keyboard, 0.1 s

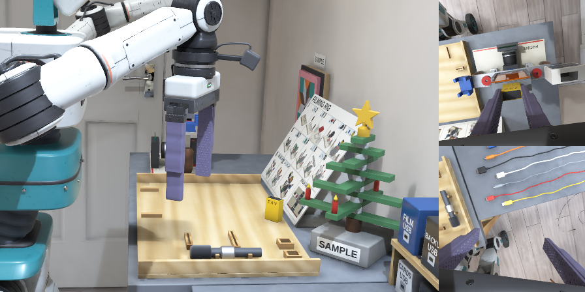R -32 283 932, 0 100 0, -28 0 -96, 128. L -78 257 1878, 1 100 0, -11 0 99, 37. Base. Camera 535, 1 24 97, 100 -5 0

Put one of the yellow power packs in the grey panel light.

L> f2 x14
